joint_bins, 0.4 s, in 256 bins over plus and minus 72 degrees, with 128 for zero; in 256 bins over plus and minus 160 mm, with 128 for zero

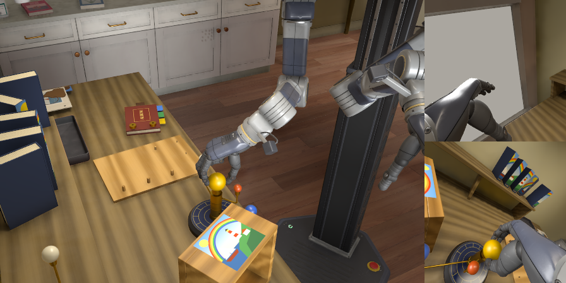R joints -35 15 17 91 -45 -86 64, 498 -185 154, 9 -10 -99, 63 -77 13, 38, tips 15 19 124, 23 71 125, 6 72 125, -10 43 56, -22 42 51. L joints -50 50 60 108 -48 -64 24, 581 243 388, 52 -5 -85, -58 -76 -31, 96, tips 15 12 123, 21 -106 124, 4 -106 125, -13 -107 122, -28 -104 102. Torso joints 683. Base. Camera 1170 270 847, -67 -47 -58, -58 82 1

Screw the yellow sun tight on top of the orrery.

128 129 128 127 126 125 132 62 128 124 129 128 130 129 128 130 129 128 128 128 128 128 128 128 128 128 128 128 128 128 255 128 128 128 128 128 128 128 128 128 128 128 128 128 128 128 128 128 128 128
